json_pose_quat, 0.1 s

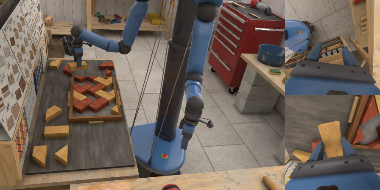R 358 -499 111, -1 -1 -100, 36 93 -1, 56. L 473 442 91, 0 0 -100, 95 30 0, 66. Base. Camera 1415 831 971, -68 -49 -54, -63 77 10
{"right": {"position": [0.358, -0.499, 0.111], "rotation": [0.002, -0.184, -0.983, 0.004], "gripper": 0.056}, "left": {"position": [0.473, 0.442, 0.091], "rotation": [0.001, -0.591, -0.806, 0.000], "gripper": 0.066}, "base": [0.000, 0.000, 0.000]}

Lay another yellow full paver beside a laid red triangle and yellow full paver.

{"right": {"position": [0.372, -0.443, 0.111], "rotation": [0.003, -0.364, -0.931, -0.001], "gripper": 0.039}}
